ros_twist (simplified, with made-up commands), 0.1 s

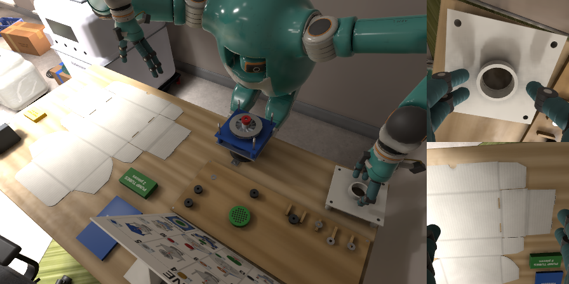R 439 -220 957, 0 0 -100, 0 100 0, 126, tips 0 -75 146, 12 74 147, -12 74 147. L 414 490 798, 0 0 -100, 97 26 0, 64, tips 0 41 145, 12 -40 147, -12 -40 147. Base. Camera 882 392 1406, -51 -40 -77, -55 83 -7

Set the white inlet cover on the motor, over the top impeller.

right_twist: {linear: {x: 0.000, y: 0.000, z: 0.000}, angular: {x: 0.00, y: 0.00, z: 0.00}}
right_gripper: {position: 0.126}
right_thumb: {thumb_x: 0.000, thumb_y: 0.000, thumb_z: 0.000}
right_index: {index_x: 0.000, index_y: 0.000, index_z: 0.000}
right_middle: {middle_x: 0.000, middle_y: 0.000, middle_z: 0.000}
left_twist: {linear: {x: 0.000, y: 0.002, z: -0.031}, angular: {x: 0.00, y: 0.00, z: 0.00}}
left_gripper: {position: 0.062}
left_thumb: {thumb_x: 0.000, thumb_y: -0.016, thumb_z: 0.001}
left_index: {index_x: 0.000, index_y: 0.021, index_z: 0.000}
left_middle: {middle_x: 0.000, middle_y: 0.018, middle_z: -0.006}
cmd_vel: {linear: {x: 0.000, y: 0.000}, angular: {z: 0.00}}
